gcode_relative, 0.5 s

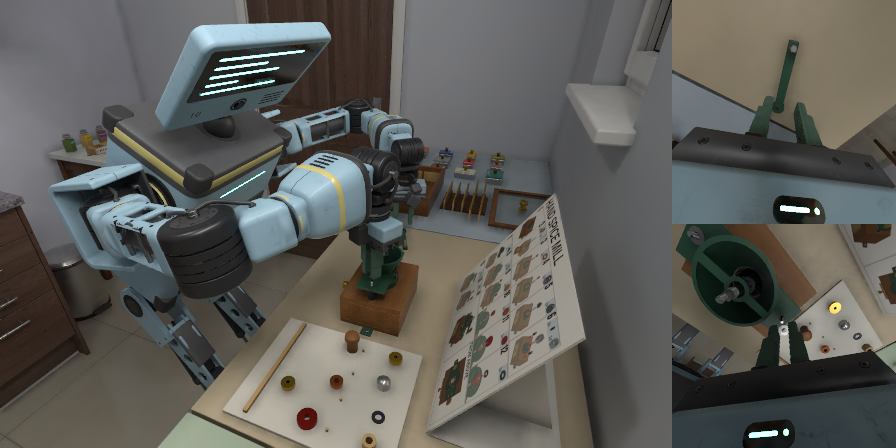R 510 -68 145, 1 0 -100, 87 -50 1, 14. L 472 320 58, 0 0 -100, -94 -34 0, 30. Base. Camera 704 -645 577, -37 80 -48, 91 41 -3

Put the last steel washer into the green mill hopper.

T1 G91 G1 X-0.6 Y3.2 Z-5.9 A-0.3 B0.0 C0.7 S0.4
